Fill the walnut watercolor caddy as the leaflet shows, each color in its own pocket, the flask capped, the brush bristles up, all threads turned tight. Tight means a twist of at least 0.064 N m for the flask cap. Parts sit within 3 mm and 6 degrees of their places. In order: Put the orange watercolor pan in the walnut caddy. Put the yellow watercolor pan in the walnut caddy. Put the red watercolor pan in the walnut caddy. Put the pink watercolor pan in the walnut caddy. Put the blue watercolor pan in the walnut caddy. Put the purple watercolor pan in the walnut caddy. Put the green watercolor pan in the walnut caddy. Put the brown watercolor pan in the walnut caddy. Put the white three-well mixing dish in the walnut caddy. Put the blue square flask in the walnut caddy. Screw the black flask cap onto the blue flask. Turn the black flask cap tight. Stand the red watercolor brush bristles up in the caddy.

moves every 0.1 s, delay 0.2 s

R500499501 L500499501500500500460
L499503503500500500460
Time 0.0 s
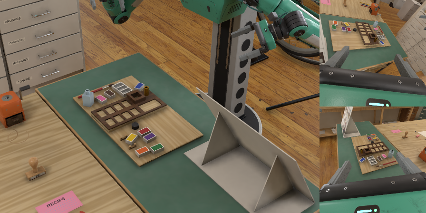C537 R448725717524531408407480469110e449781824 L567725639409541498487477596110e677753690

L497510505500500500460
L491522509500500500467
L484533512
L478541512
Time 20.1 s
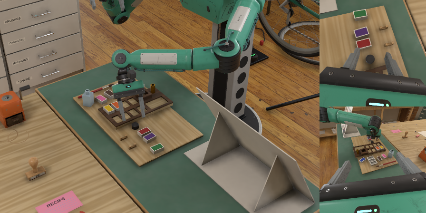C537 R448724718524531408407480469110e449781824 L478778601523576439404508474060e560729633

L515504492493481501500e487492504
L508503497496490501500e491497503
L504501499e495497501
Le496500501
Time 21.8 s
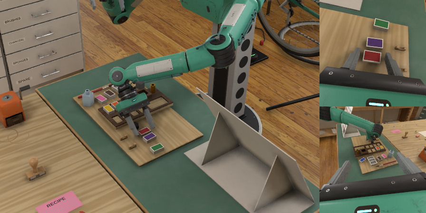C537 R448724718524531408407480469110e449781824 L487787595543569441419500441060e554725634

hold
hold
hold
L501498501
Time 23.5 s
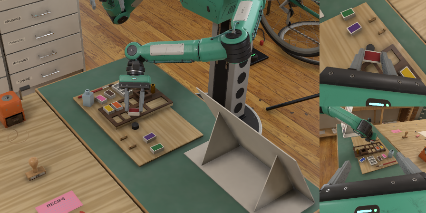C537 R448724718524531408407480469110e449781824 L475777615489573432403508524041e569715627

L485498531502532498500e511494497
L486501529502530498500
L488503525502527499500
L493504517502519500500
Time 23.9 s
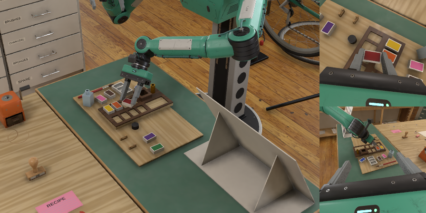C537 R448724718524531408407480469110e449781824 L468777628463576446425509565041e574712626

L497504509502511500500
L499502504
L500500502500501500500
hold
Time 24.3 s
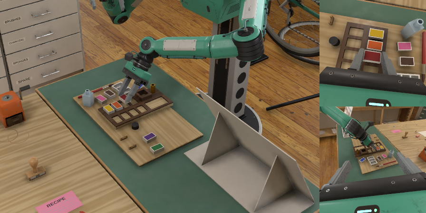C537 R448724718524531408407480469110e449781824 L466779634452577459442507581041e577713625

hold
L501500500
L501502500
L501504500
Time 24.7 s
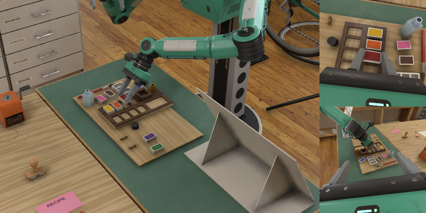C537 R448724718524531408407480469110e449781824 L466779634452577459443507581041e577713625

L501505501
L501505501
L501505501
L500503500
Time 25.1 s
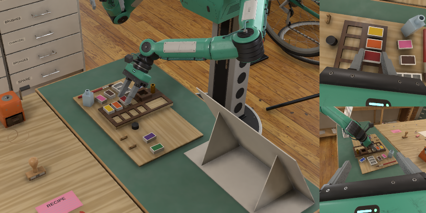C537 R448724718524531408407480469110e449781824 L466781634452577459443508581041e576714625

L499501500
L499500501499500502500
L500501501499500507500
L502501501499500510500
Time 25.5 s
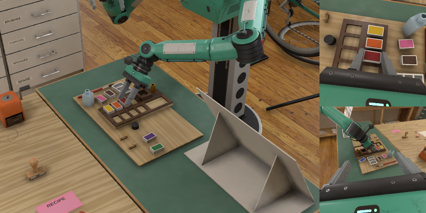C537 R448724718524531408407480469110e449781824 L465783634452577459442507581041e576715625

L502502501499500509500
L501502501499500506500e505506500
L501501500500500503500
L501500500500500501510
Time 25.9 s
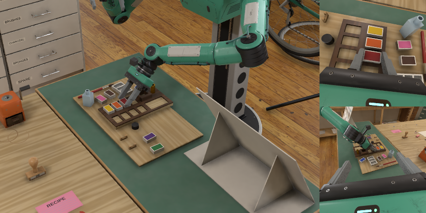C537 R448724718524531408407480469110e449781824 L465784635442570458442501581041e580719625

L501500500500500500508
hold
hold
hold
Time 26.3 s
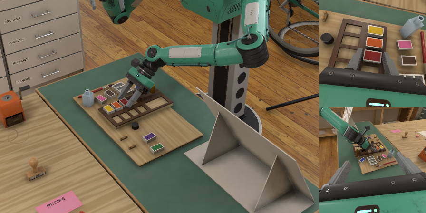C537 R448724718524531408407480469110e449781824 L466784634442570458442501581049e581719625

hold
L501493502
L500488504500499500500
L493484507500497500500
L483485511500495500511e474496504
L468490515500493500500e456498509
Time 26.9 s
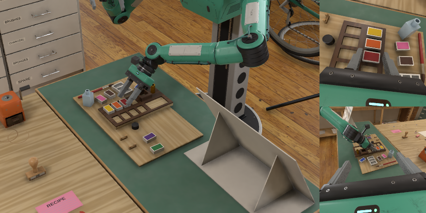C537 R448724718524531408407480469110e449781824 L465780636443570457440501580049e579718625

L458498518500492500500e444503515
L457505518500491500500
L462508516500491500500
L475506511500494500500
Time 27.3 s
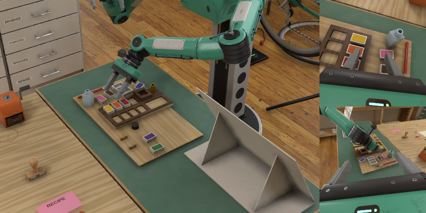C537 R447725718524531408407480469110e449781824 L449779642448570451432501573060e560719631

L488504506500497500500
L498502501
hold
L501499500
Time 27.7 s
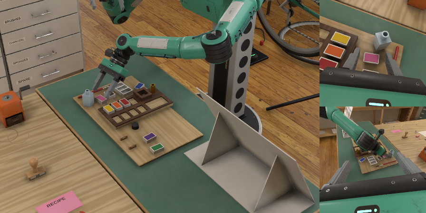C537 R447724718524531408407480469110e449781824 L442781645451570448428501569060e551721635

hold
L500499501
L500503500
L500508499
L499510498
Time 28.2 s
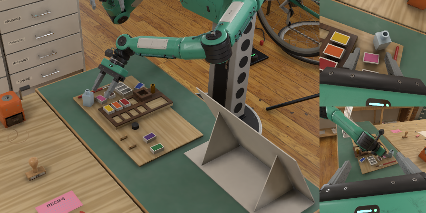C537 R447724718524531408407480469110e449781824 L442782645451570448428501569060e551722635

L499510498
L500509499
L501506499
L501502500
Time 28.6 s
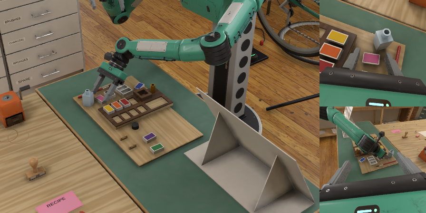C537 R447725718524531408407480469110e449781824 L441786644451570448428501569060e550724636

hold
hold
L500499500500500500472
hold
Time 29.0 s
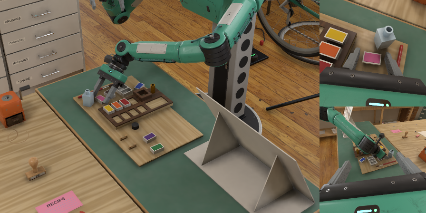C537 R448724718524531408407480469110e449781824 L441787644451570448428501569060e550725636

hold
hold
L502498501
L502492501
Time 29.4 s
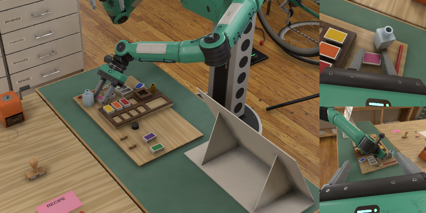C537 R447724718524531408407480469110e449781824 L441787644451570448428501569041e550725636

L502485500
L508478499500502499500e506484494
L518475497500503498500
L530478495501505497500
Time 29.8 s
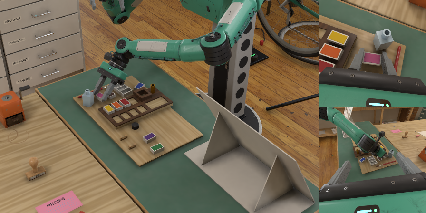C537 R447725718524531408407480469110e449781824 L442782644451570448428501570041e551722635

L540485494501506495500
L544493493501507495500
L545499493501507495500
L542504494501507495500e538492490
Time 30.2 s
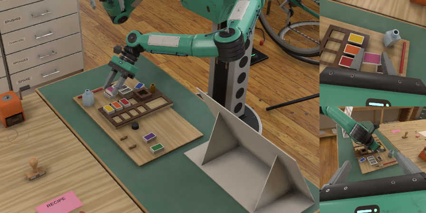C537 R448724718524531408407480469110e449781824 L454776642451573452434504575041e561717630

L536506495501507495500
L524506497
L512506499501502498500
L504503500
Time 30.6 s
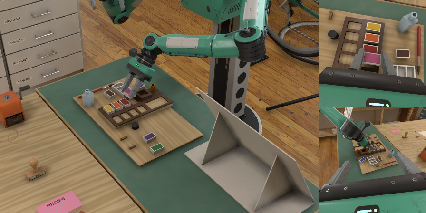C537 R448724718524531408407480469110e449781824 L470778639451577458442507581041e578713625

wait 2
L501499501
hold
L501502501
L500504500
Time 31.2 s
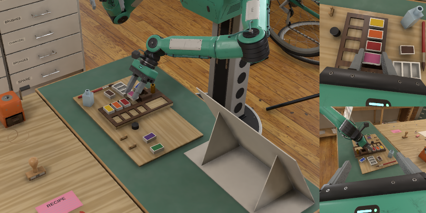C537 R448724718524531408407480469110e449781824 L472779639452578459443507582041e581714625

L500505500
L500504501
L501504501
L500504501
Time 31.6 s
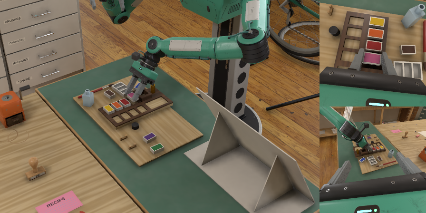C537 R448724718524531408407480469110e449781824 L472781639452578459443507581041e581715625

L499502500
L499501501499500503500
L500500501499500507500
L502501501499500510500
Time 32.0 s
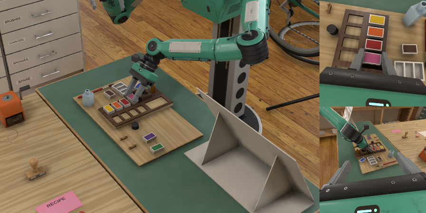C537 R448724718524531408407480469110e449781824 L471783639452577459443507581041e580716625

L502501501500500509500
L502502500500500506500
hold
L501500500499500500510
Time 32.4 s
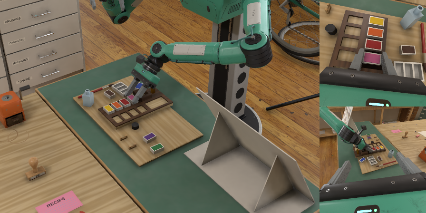C537 R448724718524531408407480469110e449781824 L472783639443571459442501581041e585720625

L501500501500500500507
L501499501500500500500
hold
hold
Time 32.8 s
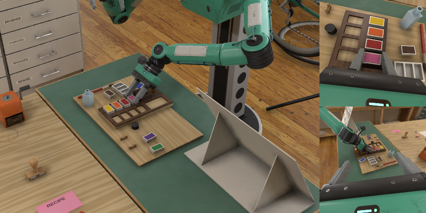C537 R448724718524531408407480469110e449781824 L472784639442570458442500581041e585720625

hold
hold
hold
L502494502
L503488504500499500500
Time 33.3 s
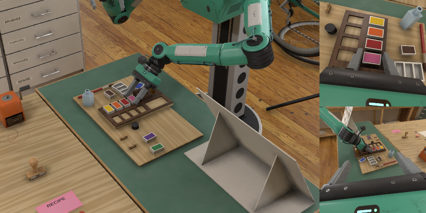C537 R448724718524531408407480469110e449781824 L472784639442570458442501581048e585720625

L505482511500495500500e495492499
L507480519500490500496e486492500
L507484528500486500500
L508491535500483499500
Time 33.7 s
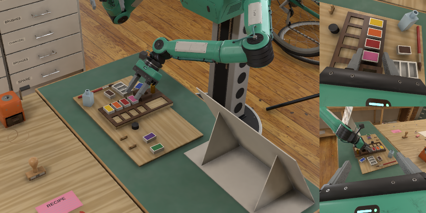C537 R448724718524531408407480469110e449781824 L474778643445570454436500577048e583718625

L508498538501481499500
L508503538501481500500
L507509534500483500500
L506513529500485499500e462510514
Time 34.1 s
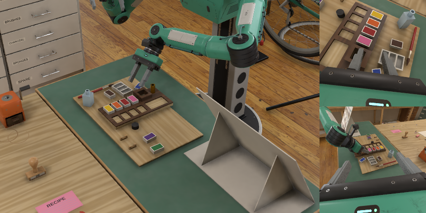C537 R448724718524531408407480469110e449781824 L477776657458571443419500559044e569722628

L504512519500490499500e471501511
L502508509500495500500e484497506
L502504503500498500500e494498502
Le498498500
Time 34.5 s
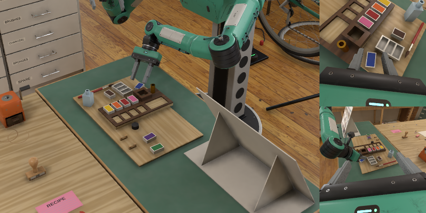C537 R447725718524531408407480469110e449781824 L479781666468571437411501546044e557724633

L501500500
hold
hold
hold
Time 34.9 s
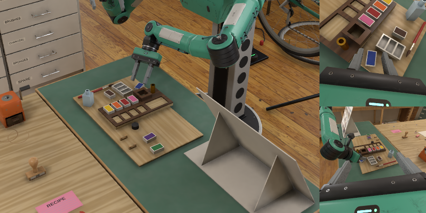C537 R448724718524531408407480469110e449781824 L479781666469571437411501545044e557724633

L500503500e499499500
L500507499e496495501
L500510498e496495501
L500511498e497495500
L500509498
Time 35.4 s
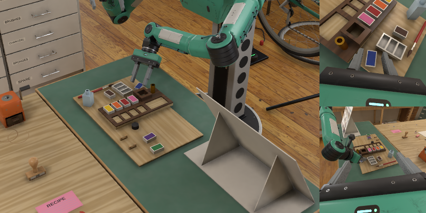C537 R447724718524531408407480469110e449781824 L478784665469571437411501545044e556723633

L500505499500500500472
L501502500
L501500500
hold
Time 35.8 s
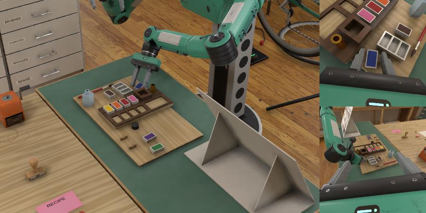C537 R448724718524531408407480469110e449781824 L478787665469571437411501545026e555722633

L501498500
L501493500
L501486500
L501479499500499500500
L500475496500496500500
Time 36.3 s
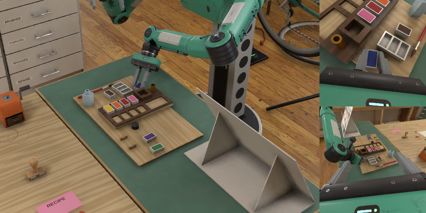C537 R447725718524531408407480469110e449781824 L478786665469571437411501545025e556721633

L499477485501489501500
L497483473501482503500e496485500
L495492460501475503500e493483501
L493496452501471504500e493491502
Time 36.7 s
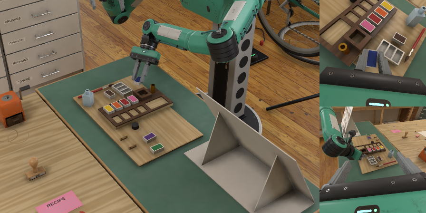C537 R448724718524531408407480469110e449781824 L478777662473571435408500539025e556718632

L494499448502469504500
L494500448502469504500
L493500449502469504500
L493501450501470504500
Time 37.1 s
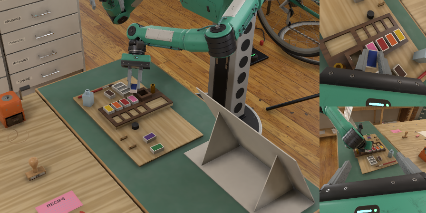C537 R447725718524531408407480469110e449781824 L474776640500572431400494494025e553715633

L494503455501472504500
L495505462501475503500
L497506475501482502500
L499505488500491501500
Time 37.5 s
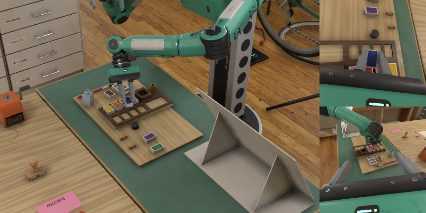C537 R447724718524531408407480469110e449781824 L471777620525574438412490453025e547719637

L500502497499497501500
hold
hold
hold
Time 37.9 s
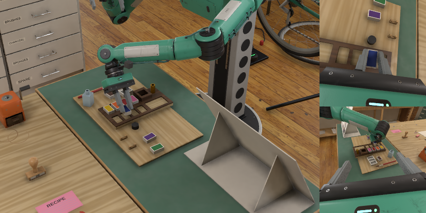C537 R448724718524531408407480469110e449781824 L470779615531575442419489442025e545720638

L501500500
L501502500
L501504501
L501505501
L501505500
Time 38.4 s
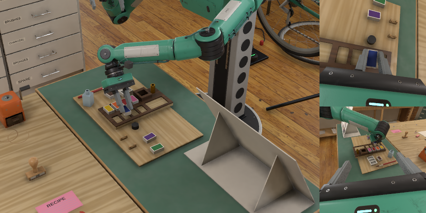C537 R448724718524531408407480469110e449781824 L470779615531575441419489442025e544721638

L502504500
L502503500
L503502500
L503501500501500497500
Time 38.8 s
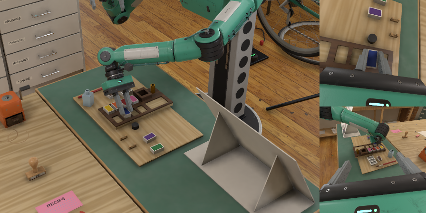C537 R447724718524531408407480469110e449781824 L470782615531575441419489442025e544722638

L501500500501500493500
L500501501501500490500
L500502501500500492500
L500501501500500495500
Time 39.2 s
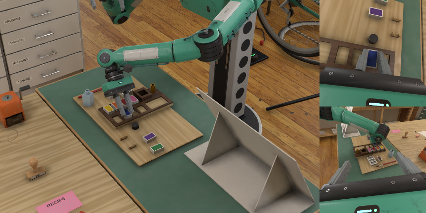C537 R448724718524531408407480469110e449781824 L471782615535574442419493442025e543722640

L500500501
L501500500500500499510
L501500500500500500508
hold
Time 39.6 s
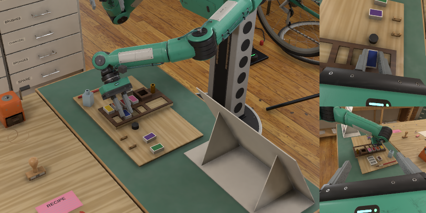C537 R447724718524531408407480469110e449781824 L470783615541571442418500442025e539723642

hold
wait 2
L501493501
L501487500
L506483495
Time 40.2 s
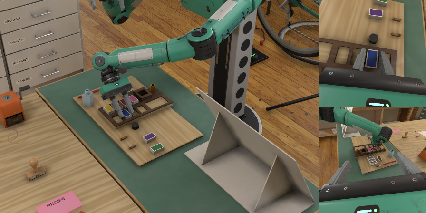C537 R447724718524531408407480469110e449781824 L470783615541571442418500442033e539722642

L513483487499499499527
L521489475499498499500
L528496466499498499500
L532502461499498499500
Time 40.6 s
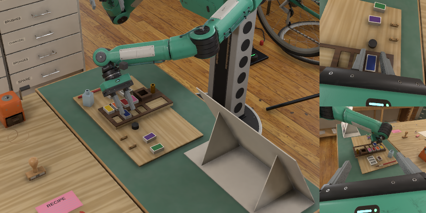C537 R448724718524531408407480469110e449781824 L473777611542570442419500442056e543719639

L532504462499498499500
L529505465499498499500
L526506470498498499500
L517506480
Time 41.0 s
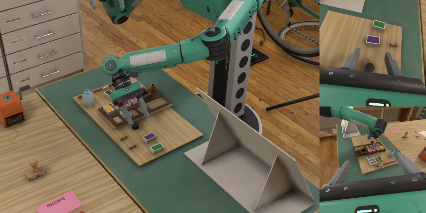C537 R448724718524531408407480469110e449781824 L485778595545569443421501439060e553719634

L509504490
L503501497
hold
hold
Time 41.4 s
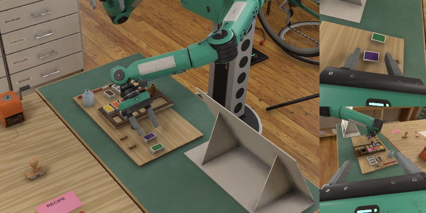C537 R448724718524531408407480469110e449781824 L491781588546567442422501438060e555719632

L501499501
L501500501500499500500
L502504500
L502508500
L503510499
L503510499
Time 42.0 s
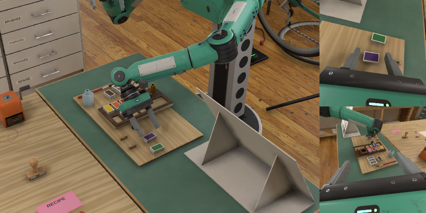C537 R448724718524531408407480469110e449781824 L492782588547567443422501437060e555720633

L502508499
L501505500500500501472
L501502500
hold
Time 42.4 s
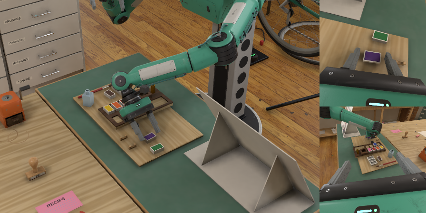C537 R448724718524531408407480469110e449781824 L492786587547567443422501437060e555722633

hold
hold
L501494501
L500488501500502500500
L495481503501509500500
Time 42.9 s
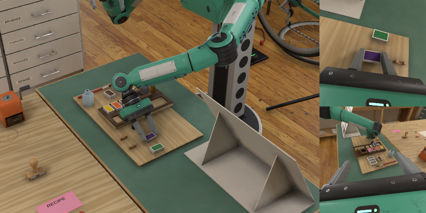C537 R448724718524531408407480469110e449781824 L492787587546568443422500437041e555722633

L490479506501517501500e511483493
L483483511502525501500
L479489513503531501500
L476495516503533501500
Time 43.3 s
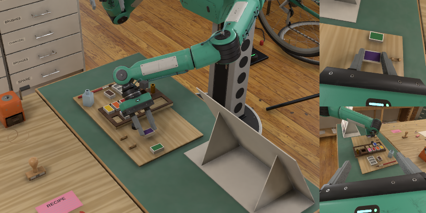C537 R448725718524531408407480469110e449781824 L490781588539568438415501447041e559718631

L476496516503534502500
L475497518503534502500
L476496518503533502500
L475496519503534502500e516495496
